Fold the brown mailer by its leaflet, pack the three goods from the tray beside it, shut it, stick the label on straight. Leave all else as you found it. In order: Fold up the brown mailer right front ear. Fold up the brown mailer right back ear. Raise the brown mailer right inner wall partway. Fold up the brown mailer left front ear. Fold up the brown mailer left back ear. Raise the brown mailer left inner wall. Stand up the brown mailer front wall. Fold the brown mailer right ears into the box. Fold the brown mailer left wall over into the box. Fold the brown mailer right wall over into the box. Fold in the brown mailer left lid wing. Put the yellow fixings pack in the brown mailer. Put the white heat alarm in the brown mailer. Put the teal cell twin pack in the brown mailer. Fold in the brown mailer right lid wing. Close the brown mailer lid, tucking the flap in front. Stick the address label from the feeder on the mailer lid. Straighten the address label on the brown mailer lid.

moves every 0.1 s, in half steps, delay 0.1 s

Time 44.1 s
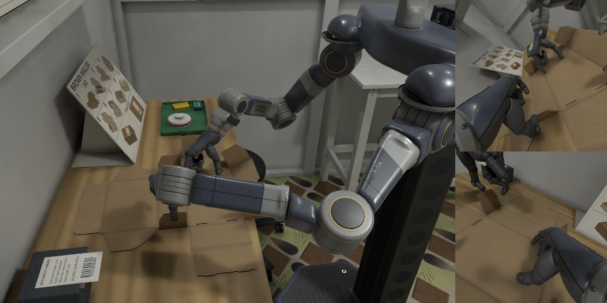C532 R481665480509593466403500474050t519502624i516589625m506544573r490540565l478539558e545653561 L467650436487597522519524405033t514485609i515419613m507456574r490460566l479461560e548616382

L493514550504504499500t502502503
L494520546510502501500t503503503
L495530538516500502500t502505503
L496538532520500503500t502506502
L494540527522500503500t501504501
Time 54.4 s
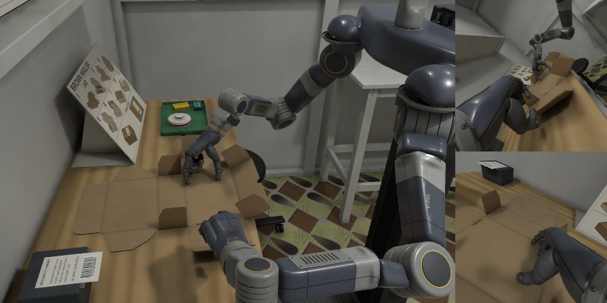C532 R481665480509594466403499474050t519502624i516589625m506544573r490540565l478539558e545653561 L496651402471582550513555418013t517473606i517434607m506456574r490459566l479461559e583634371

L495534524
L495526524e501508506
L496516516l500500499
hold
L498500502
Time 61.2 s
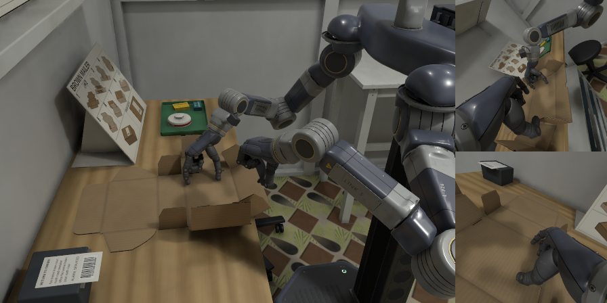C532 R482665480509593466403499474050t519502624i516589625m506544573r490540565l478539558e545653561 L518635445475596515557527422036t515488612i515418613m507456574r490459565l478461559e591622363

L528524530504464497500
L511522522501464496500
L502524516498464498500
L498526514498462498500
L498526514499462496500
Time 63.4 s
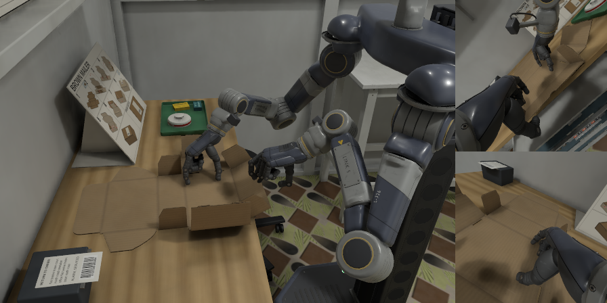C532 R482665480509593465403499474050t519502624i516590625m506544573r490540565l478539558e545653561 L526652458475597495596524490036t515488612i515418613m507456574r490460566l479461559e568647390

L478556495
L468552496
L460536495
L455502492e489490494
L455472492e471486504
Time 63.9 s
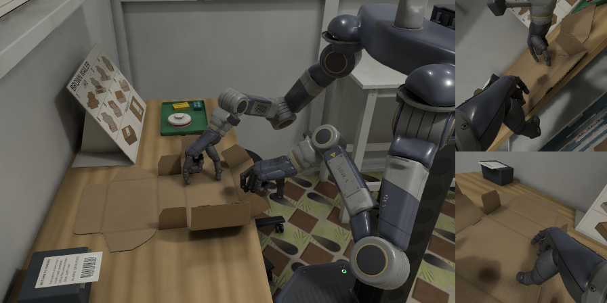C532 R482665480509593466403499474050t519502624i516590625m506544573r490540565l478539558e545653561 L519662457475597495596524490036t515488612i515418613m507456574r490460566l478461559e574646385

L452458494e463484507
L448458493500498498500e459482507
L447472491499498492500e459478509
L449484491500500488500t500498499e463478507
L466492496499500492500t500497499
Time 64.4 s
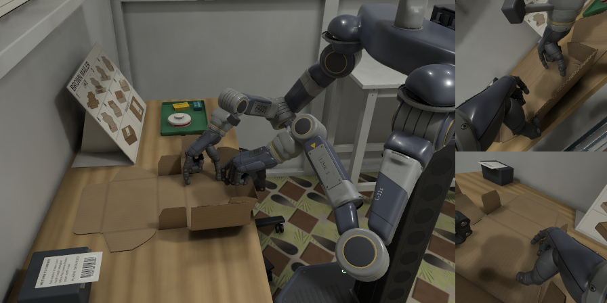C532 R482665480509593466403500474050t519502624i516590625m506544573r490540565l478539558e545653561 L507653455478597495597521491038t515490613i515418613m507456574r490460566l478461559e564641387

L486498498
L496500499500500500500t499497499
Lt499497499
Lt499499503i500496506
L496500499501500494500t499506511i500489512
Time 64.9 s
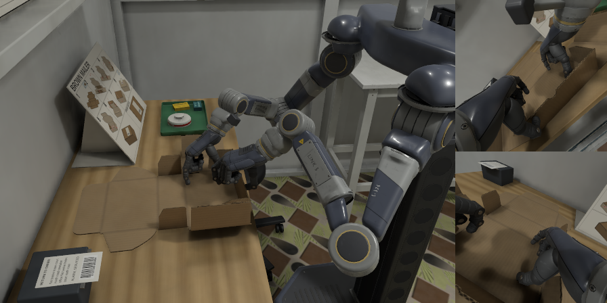C532 R482665480509593466403499474050t519502624i516590625m506544573r490540565l478539558e545653561 L503652455482598494598518490037t515489612i515418613m507456574r490460566l478461559e561640387

L494500499499500490500t498516512i501484511
L494502499500500488500t499516507i501485504
L496502501500500486500i501491499
L496502501500500488500t502503499i500495498
L494502501502500488500t503501499
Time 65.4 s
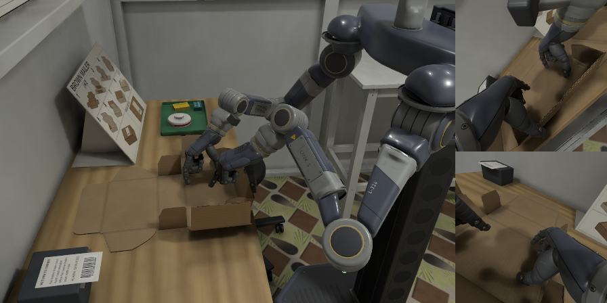C532 R482665480509593465403499474050t519502624i516590625m506544573r490540565l478539558e545653561 L503652455492600495599508490067t515510623i515400625m507456574r490460566l478461559e558638389

L494506501502500486500
L494508501500500486500t502498501
L496510501502500486500t502497501
L496510501502500486500t502496502
L496514501502500486500t501494502
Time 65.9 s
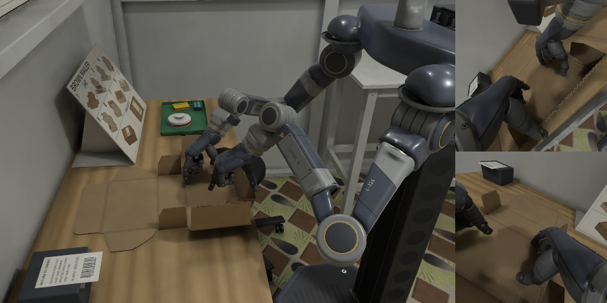C532 R482665480509593466403499474050t519502624i516590625m506544573r490540565l478539558e545653561 L502654455504600496599495490070t517513622i515399625m507456574r490460566l478461559e555637390

L494516501502500486500t501493502
L494518501502500488500t501491502
L492518501499498490500t501490502
L492520501499498490500t501490502
L492524501499500490500t501492502
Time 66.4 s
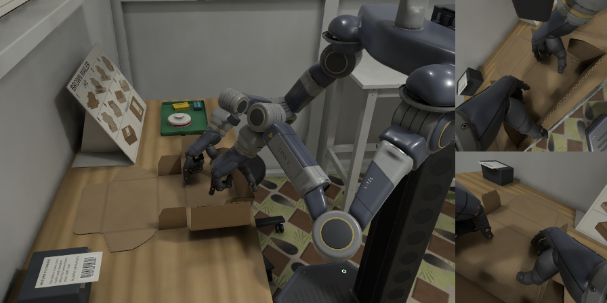C532 R482665480509593466403500474049t519503624i516590625m506544573r490540565l478539558e545653561 L502656456517599497598483490069t517511623i515399625m507456574r490460566l478461559e553636392

L490526501499500490500t501496501
L492522501501498492500t500500499e498498500
L494520497501498494500t499500499
L493522491499500496500
L493522493t500498501
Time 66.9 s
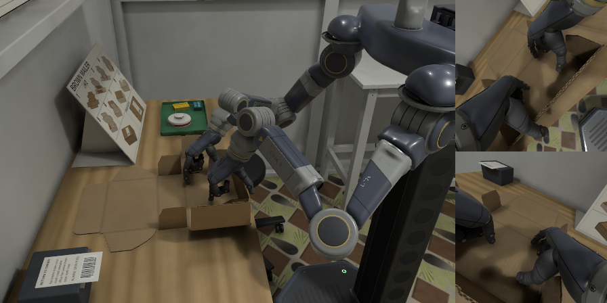C532 R482665481509593465403500474049t519503624i516590625m506544573r490540565l478539558e545653561 L501660456525597498596475491067t520510622i515399625m507456574r490460566l478461559e551635393

L497520496
L500520498t499497501
L504522499500500498500t498496501i500494498
hold
Lt498498500i501494498
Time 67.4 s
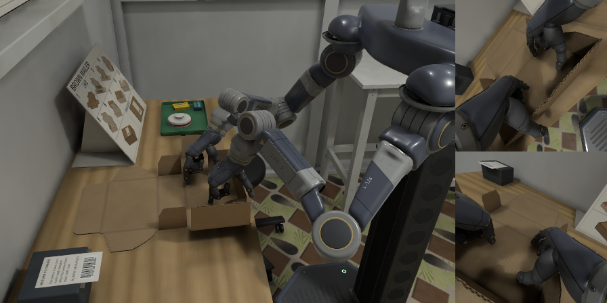C532 R482665481509593466403500474049t519503624i516591625m506544573r490540565l478539558e545653561 L502662456524597498597476490067t519508623i514397624m507456574r490460566l478461559e553637393

Lt498499500
Lt498499500i502495498
Lt498499500
Lt498499500
Li502494498
L498520498
Lt498500500i503493497
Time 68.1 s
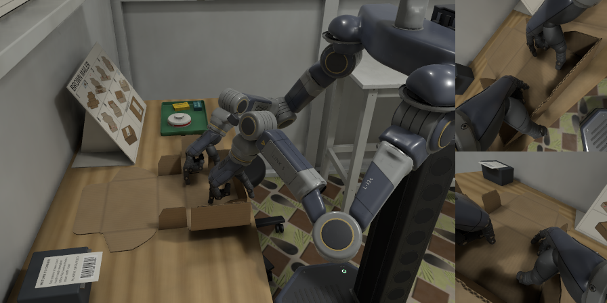C532 R482665481509593466403500474049t519503624i516591625m506544573r490540565l478539558e545653561 L502662456523597498597477491066t517507623i514396624m507456574r490460566l478461559e553637393

hold
hold
Lt498499500
Li503493497
hold
Lt498500500i504492497
hold
hold
Lt497499500
hold
hold
Li504492496
hold
Li504491496
hold
Li504491496
Li504490496
hold
Li504490495
Lt499500500i504490495
Li504489495
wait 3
Li503489494
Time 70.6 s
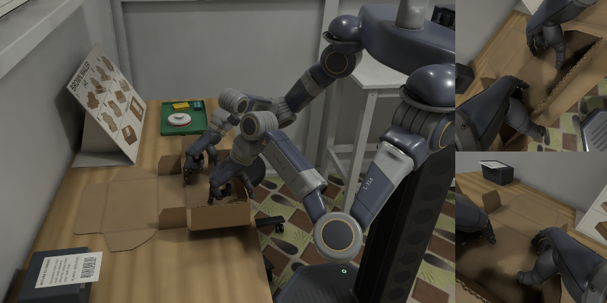C532 R482665481509593466403500474049t519503624i516591625m506544573r490540565l478539558e545653561 L502662456523597498597477491068t515507623i515393623m507456574r490460566l478461559e553637393

hold
hold
Li503489494
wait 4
Li503490495
Lt500499501i503490495
hold
hold
hold
Li503491495
Lt499498500
hold
Lt499499500i502491496
hold
Li502492496
hold
Li502494497
hold
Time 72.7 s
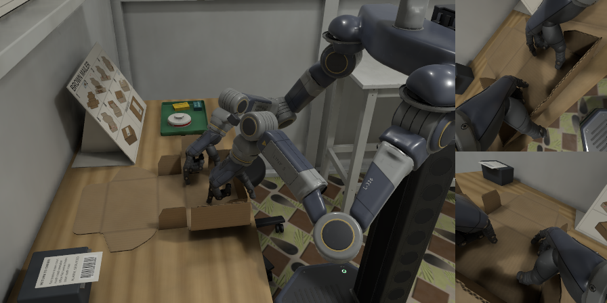C532 R482665481509593466403500474049t519503624i516591625m506544573r490540565l478539558e545653561 L502662456523597498597477491071t516509623i515391622m507456574r490460566l478461559e553637393

Li502494497
Li502494497
Li502494497
hold
Li501495497
L496518497
hold
hold
Li501495497
hold
hold
Li501495498
hold
Li501496498
hold
Li501497498
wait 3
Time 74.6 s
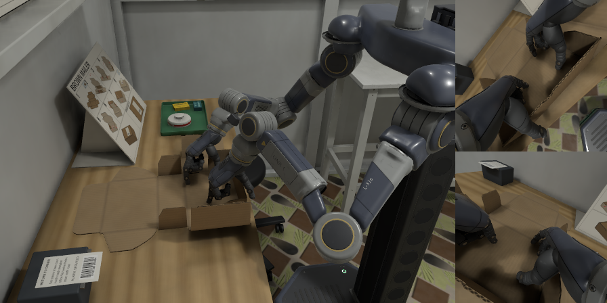C532 R482665481509593466403500474049t519503624i516591625m506544573r490540565l478539558e545653561 L502662456523597498597477490070t515509623i515392623m507456574r490460566l478461559e553637393

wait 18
Li501496498
Li501496498
Li501496498
Li501496498
Li501496498
Li501496498
Li501496498
Li501496498
Li501496498
Li501496498
Li501496498
Li501496498
Li501496498
Li501496498
hold
hold
hold
Lt500499500
hold
hold
R501510496508504501500
R501486496514506502500t496499501i498500501m500500501l500500501
R496462497514506504500t497495501i499503501 Li500495497
R492446501513504506500t499494500i500506500m500500501r500500501 Lt499499500i500494497
R490448503513492510500t500495500i500505500
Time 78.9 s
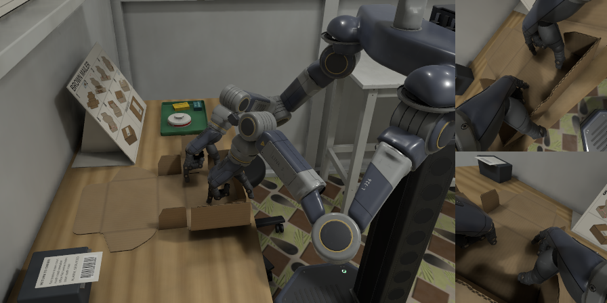C532 R482661480507596473403501477051t515502625i515592626m506544574r490540565l478539559e539650560 L501662456523597498597477490069t516509623i515394624m507456574r490460566l478461559e553637393

R485452506511480511500e468462514 Li500493496
R483454508511474511500i500501500e473462519
R483460510509476511500e478466515
R489476505505486509500 Li500492496
R496494501 Li501492496
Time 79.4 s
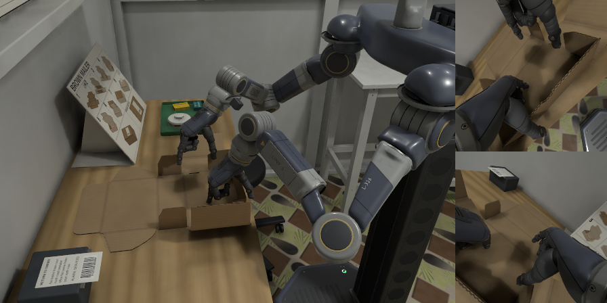C532 R477648483500599484408494461059t515497625i515597626m506544574r490540566l478539559e530639562 L501662456523597498597477490068t516508623i515394623m507456574r490460566l478461559e553637393

R498502500500498500500 Li501492496
hold
Li501491496
R500500500
hold
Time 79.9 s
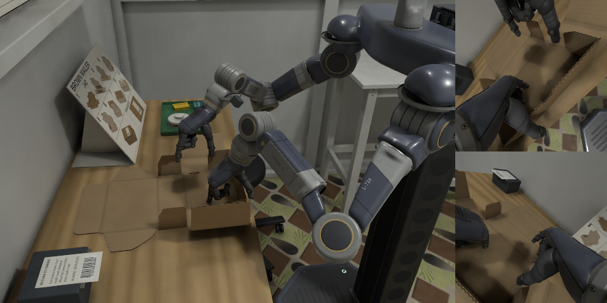C532 R477647483499599484409493458059t515497625i515597626m506544574r490540566l478539559e530639563 L502662456523597498597477490068t516508623i515393623m507456574r490460566l478461559e553637393

Li501492496
Li501494497
hold
Rm500500501 Li501495497
Rt500498500i502503500m500500510r500499504l501499501
Rt500495499i504506499m499508529r499499521l502496511 Li501495497
Rt500493499i505507499m498535546r497522548l500507536 Li501496497
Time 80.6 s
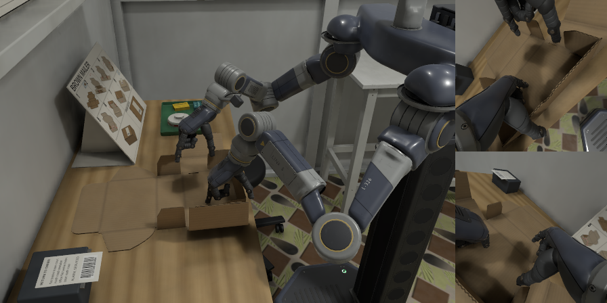C532 R477647483499599484409493459061t515495625i516599625m506543581r490539569l479538560e530639563 L501662456523597498597477490070t515508623i515391622m507456574r490460566l478461559e553637393

Rt500493499i504506499m498554539r497553550l495538547
Rm499548520r498565531l491566529 Li501496498
Rr500540508l493551509 Li501496498
Rm500514500r501517498l498527495
Rr500507498l500510496 Li501497498
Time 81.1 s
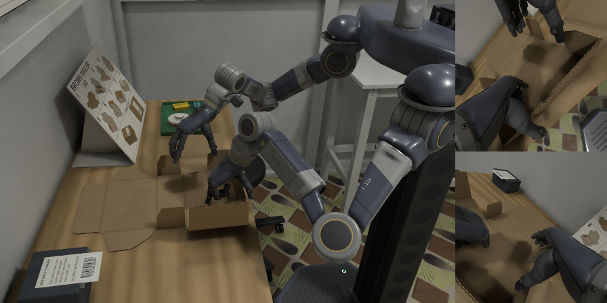C532 R477647483499599484409493459096t515488623i521605624m504600626r488600623l471597606e530639563 L501662456523597498597477490070t515508623i515391622m507456574r490460566l479461559e553637393

Rm500505499r500506499l500507496
hold
Rl500502499
Rl501500500 Lt500499500i501497498
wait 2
R495494505501486504500t500504501i500498500m500497500r500498500
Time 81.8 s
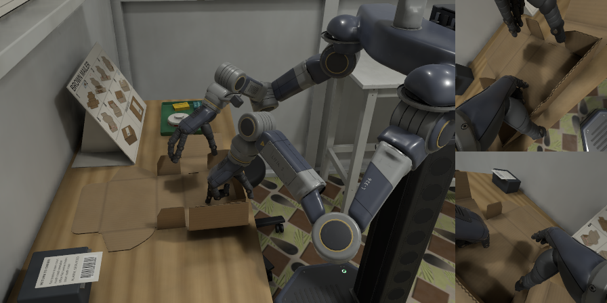C532 R477647483499599484409493459096t515488623i521605624m504606625r488607622l472604602e530639563 L501662456523597498597477490069t516508622i515392623m507456574r490460566l478461559e553637393

R490488511501472508500t500516501i500490501m500489500r500490500l500493504 Li501497498
R488486513501468510500t500517501i500488500m500487500r500488500l500492504 Li501497498
R489486511503468510500t500514500i501491499m500487500r500488500 Li501497498
R490486511503468508500t500513500i501491499m500487500r500488500l500493503 Li501498498
R490486511501468508500t500515500i500487500m500488500r500488500l500491503
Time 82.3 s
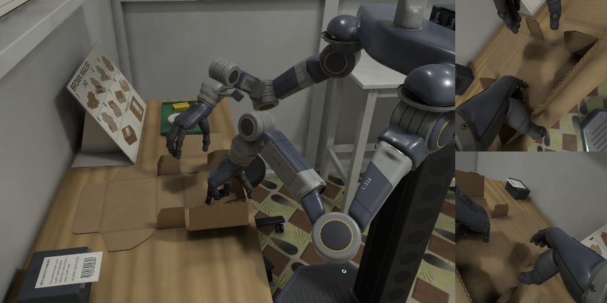C532 R474644485496599485422487439073t515505624i521592625m504593625r488594622l473596606e531637566 L501662456523597498597477490069t516508622i515392623m507456574r490460566l478461559e553637393

R489488511501468510500t500515500i500486500m500488500r500488500l500484502
R489490511503468510500t500511500i500487500m500488500r500488500l500485501
R487494508501468508500t500509500i500488500m500488500r500488500l500488500
R485496506499468506500t500506500i500490500m500489500r500488500l500489500e493486507
R485498506499466504500t500505499i500497500m500499500r500494500l500494500
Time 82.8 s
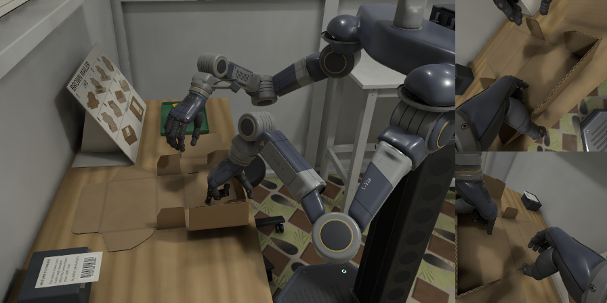C532 R471641488492598485446483418035t515523624i521573625m504573625r488575622l472577609e530635569 L501662456523597498597477490069t516508622i515392623m507456574r490460566l478461559e553637393

R485502506498466502500t500499500i500498500m500498500l500498500
R484504502496466499500t500503499i500497500m500498500r500498500l500498500
R484506502496468499500t501514496i500491498m500494499
R484506502498468502500t500501500i500499500m500499500
R482506502498466502500t501509498i500495499m500497499 Li501498499
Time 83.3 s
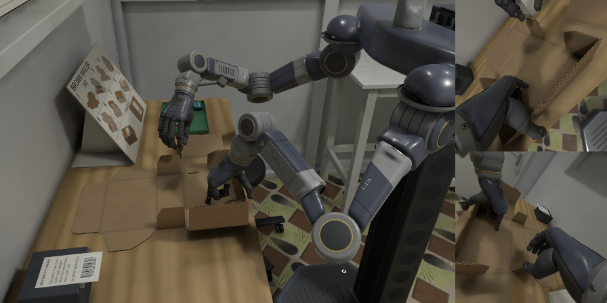C532 R467641489496598480475479405020t515531623i521565625m504567625r488568622l472570609e526631567 L501662456523597498597477490069t516508622i515392623m507456574r490460566l479461559e553637393

R482508502498466502500t499492502i500504501m500501500
R482508502496466501500m500500501
R484508500496466499500t499493502
R484506500498470500500t500497501
R490504499500482502500
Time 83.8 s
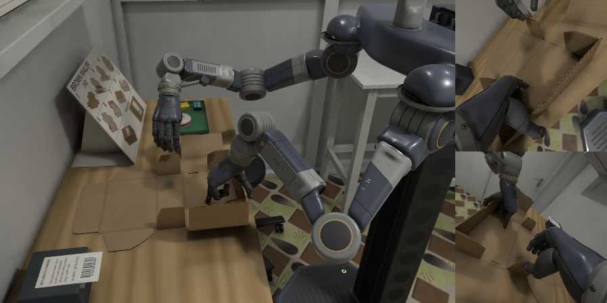C532 R462643490502597476508476403023t515528624i521566625m504566625r488567622l472569609e519625560 L501662456523597498597477490069t516508622i515392623m507456574r490460566l478461559e553637393

hold
R500500500500500500500
hold
Li500497498
Li500497498
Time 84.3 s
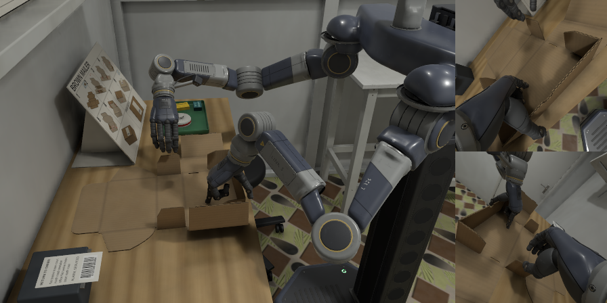C532 R461643490504597476516476404024t515527624i521566625m504566626r488567622l472569609e517622557 L501662456523597498597477490069t516508622i515392623m507456574r490460566l478461559e553637393

hold
hold
hold
hold
hold
hold
hold
hold
hold
hold
hold
Li501498498
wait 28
Lt501500500
hold
hold
hold
Lt499500500
hold
hold
hold
hold
hold
hold
hold
hold
Lt499500500
hold
hold
hold
hold
Li501498499
hold
hold
hold
hold
hold
hold
hold
hold
hold
hold
hold
hold
hold
hold
hold
Li501497498
hold
hold
hold
hold
hold
hold
hold
hold
hold
hold
hold
hold
hold
hold
hold
hold
hold
hold
hold
hold
hold
Li501498498
hold
hold
hold
hold
hold
hold
hold
hold
R500518502
R498538502e506510503
R496544501
R497540504
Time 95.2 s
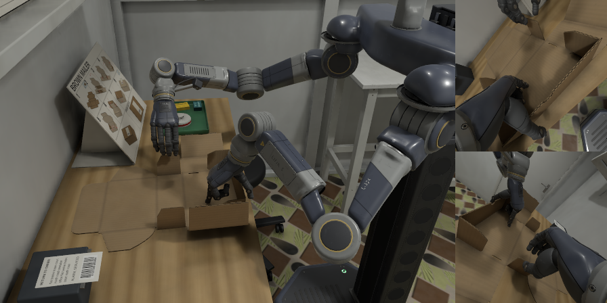C532 R461647490504597476515476404024t515527624i521566625m504566626r488567622l472569609e518623557 L501662456523597498597477490069t516508622i515392623m507456574r490460566l479461559e553637393

R500524502
R500508500
hold
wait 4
Rt500502500i500498500l500502500
Rt500506500i501496499m500495498r499495499l500505500
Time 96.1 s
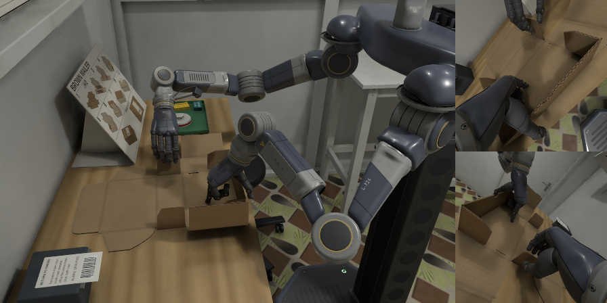C532 R460653491504597476516476404024t515527624i521566625m504566626r488567622l472569609e518625557 L501662456523597498597477490069t516508622i515392623m507456574r490460566l478461559e553637393

Rt501507499i501495498
Rt501508499i500495499m500495498r499495498l501505500
Rt501508499i500495499m500495498r500495498l501505500
Rt501507499i500495498m500495498r500495498l501505500
Rt501508498i500495498m501495497r501495498l501504500
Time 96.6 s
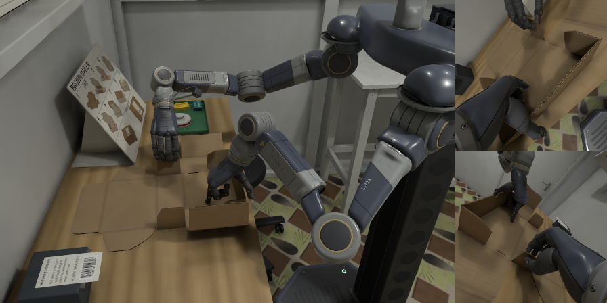C532 R460653491504597476516476404006t516537623i522559623m504559623r487560619l473577609e518625557 L501662456523597498597477490069t516508622i515392623m507456574r490460566l478461559e553637393

Rt501508498i499495498m501495498r501495498l500504500
Rt501508498i499495498m501495498r501495498
Rt501509497i499495498m500495497r500495498l500503500
Rt500511496
hold
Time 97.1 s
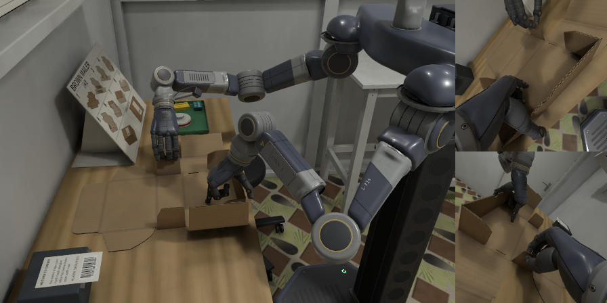C532 R460653491504597476516476404000t516540623i521555622m504555621r487555618l472582609e518625557 L501662456523597498597477490069t516508622i515392623m507456574r490460566l478461559e553637393

Ri500496498
hold
hold
R498498498
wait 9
R520496501498506514500
R540494501496508530500
R552498505494508533500
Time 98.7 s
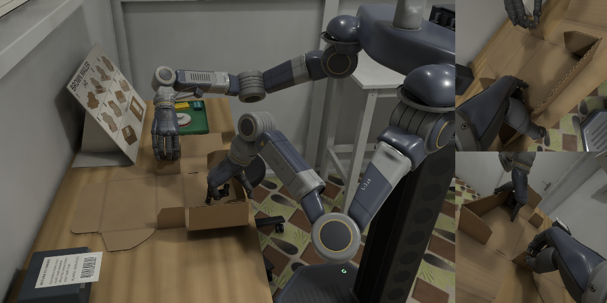C532 R461653490499597476515476404000t516540623i521555621m504555621r487555618l472582609e521628559 L501662456523597498597477490069t516508622i515392623m507456574r490460566l478461559e553637393

R554504505494508533500
R552512505494508531500e577560530 Li500497498
R550520505494506531500
R548530502494498531500 Li499496498
R544538500494492529500 Lt501500501
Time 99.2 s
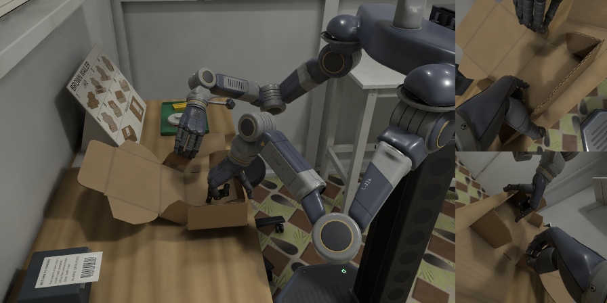C532 R472653492465589471516475404000t511540623i521554621m504555620r487556618l472582609e541645569 L501662456523597498597477490069t515508622i516393623m507456574r490460566l478461559e554637392

R534542499497492524500t506510497
R523544497497494520500 Li499496498
R515542496496494516500 Lt502497501
R511542495496494512500i500495498
R504532497499496506500i500495498 Lt502498500
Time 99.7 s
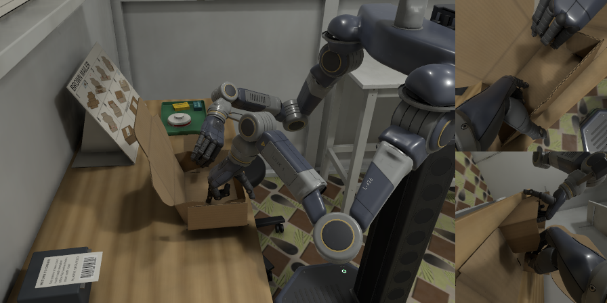C532 R480660492446576464528475407000t510540623i521555621m504555620r487556618l472582609e559658565 L502662456523597498597477490072t515510623i516392623m507456574r490460566l478461559e554637393

Rt504505499
Li499498498
hold
hold
R496512499500500498500 Li498498498
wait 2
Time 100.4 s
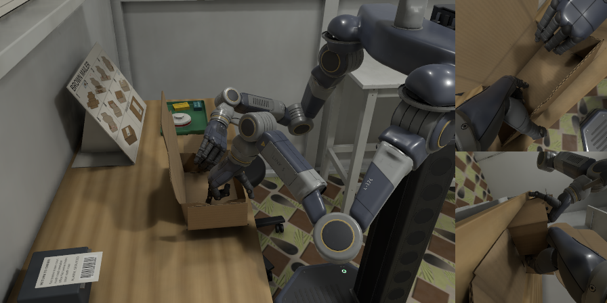C532 R481662492443573462530476408001t510540623i522556622m504555620r487555617l472582609e562660563 L502662456523597498597477490070t516509623i516392623m507456574r490460566l478461559e554637392

Lt500499500
hold
hold
hold
hold
hold
hold
hold
hold
hold
hold
hold
Li499498498
Li499498498
Li499499498
hold
hold
hold
Lt501500500
hold
hold
hold
hold
hold
hold
hold
hold
hold
hold
hold
hold
Lt502500500
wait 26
Li498498498
hold
hold
hold
hold
hold
hold
hold
Li499498498
hold
hold
hold
hold
hold
hold
hold
hold
hold
Lt501500500
hold
hold
hold
hold
Lt500499500
hold
hold
R496516499503498492500
R498520500504498484500
R500520502506500483500
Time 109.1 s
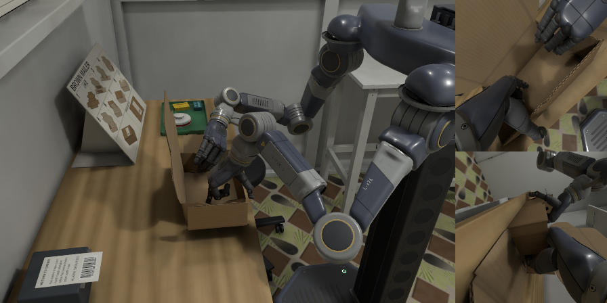C532 R482663492446575463529475408001t510540623i522556622m504555620r487554617l472582609e562659564 L502662456523597498597477489069t516508622i515392623m507456574r490460566l478461559e554637392

R500520500506498483500
R500518500504498488500
hold
hold
Lt501500501
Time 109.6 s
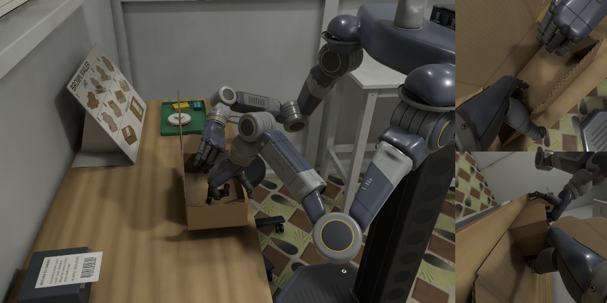C532 R482664492452581465527476407001t510539623i522555622m504555620r487554617l472582609e558657565 L501662456523597498597477489070t516509623i515393623m507456574r490460566l478461559e554637392

Rr500497499 Li499496498
hold
hold
hold
hold
hold
hold
hold
Lt501500500i499495497
Li499495497
Li499495497
hold
hold
hold
Li499495497
hold
hold
Li499495497
Li499495497
Li499495497
Li499495497
Li499495497
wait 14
Li500494497
hold
hold
hold
hold
Lt500499500
hold
Li499494497
hold
hold
hold
hold
hold
hold
Lt499500500
hold
hold
hold
hold
hold
hold
Li500495497
Lt501500500
hold
hold
hold
hold
hold
hold
hold
hold
hold
hold
Li499495497
hold
hold
hold
hold
hold
hold
hold
hold
hold
hold
hold
Li500495497
hold
hold
hold
hold
hold
hold
hold
hold
hold
hold
hold
hold
hold
Li499495497
Lt499500500
hold
hold
hold
Lt501500500
hold
hold
hold
hold
hold
hold
Li500495497
Li500495497
Li500495497
Li500495497
hold
L502506498499498496500t499492503i499506502
L502476498498500502500t499493502i500513502
